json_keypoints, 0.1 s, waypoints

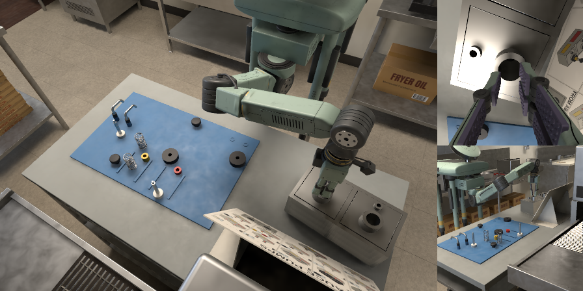R 589 298 1069, 0 0 -100, 98 19 0, 24. Base. Camera 1031 275 1774, -49 -33 -81, -50 86 -5
{"arm": {"points": [588.9, 297.8, 1188.8, 566.9, 293.5, 1068.8, 610.6, 301.7, 1068.7]}, "base": [0.0, 0.0, 0.000]}

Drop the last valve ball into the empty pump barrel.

{"arm": {"points": [594.1, 274.1, 1199.4, 572.8, 269.6, 1079.3, 616.5, 278.0, 1079.5]}, "base": [0.0, 0.9, 0.000]}
